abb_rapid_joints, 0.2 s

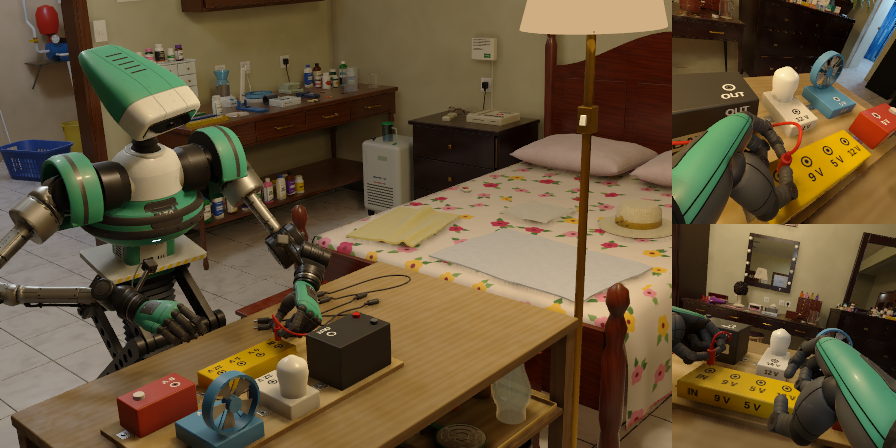R joints 27 63 -33 119 -163 23 -105, 569 -169 94, 46 52 -72, 85 -3 52, 12, tips 17 28 106, 18 66 108, 6 43 74, -10 40 66, -21 39 60. L joints 48 14 -29 81 57 -55 30, 630 -27 69, -10 -75 -65, -99 16 -3, 3, tips 18 -34 107, 19 -58 108, 6 -45 62, -10 -43 55, -22 -42 50. Torso joints 199. Camera 1944 -902 815, -74 59 -31, 64 77 -5
T_ROB_R: MoveAbsJ [27.2,63.1,-32.7,119.4,-163.4,22.8,-105.2], vmax, fine, tool0;
T_ROB_R: g_MoveTo 11.5;
T_ROB_R: Set_thumb [17.2,28.2,106.4];
T_ROB_R: Set_index [17.7,66.0,108.0];
T_ROB_R: Set_middle [6.2,43.5,74.1];
T_ROB_R: Set_ring [-10.0,40.5,66.1];
T_ROB_R: Set_little [-21.4,39.1,59.8];
T_ROB_L: MoveAbsJ [48.2,14.2,-29.4,81.4,57.5,-55.1,30.3], vmax, fine, tool0;
T_ROB_L: g_MoveTo 2.7;
T_ROB_L: Set_thumb [18.0,-34.0,106.8];
T_ROB_L: Set_index [19.4,-58.1,108.5];
T_ROB_L: Set_middle [6.3,-45.3,61.8];
T_ROB_L: Set_ring [-10.0,-43.4,55.4];
T_ROB_L: Set_little [-21.9,-42.1,50.5];
Set_torso [198.8];

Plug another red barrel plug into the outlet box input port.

T_ROB_R: g_MoveTo 11.6;
T_ROB_R: Set_thumb [17.2,27.6,106.3];
T_ROB_R: Set_index [17.6,65.8,108.2];
T_ROB_R: Set_middle [6.1,43.5,74.2];
T_ROB_R: Set_ring [-10.1,40.8,66.0];
T_ROB_R: Set_little [-20.7,39.1,59.2];
T_ROB_L: MoveAbsJ [47.9,14.2,-29.4,81.4,57.5,-54.9,30.1], vmax, fine, tool0;
T_ROB_L: g_MoveTo 0.0;
T_ROB_L: Set_thumb [19.2,-44.2,101.7];
T_ROB_L: Set_index [20.5,-48.3,102.7];
T_ROB_L: Set_middle [6.3,-45.3,61.7];
T_ROB_L: Set_ring [-10.0,-43.0,55.4];
T_ROB_L: Set_little [-21.3,-41.7,50.8];
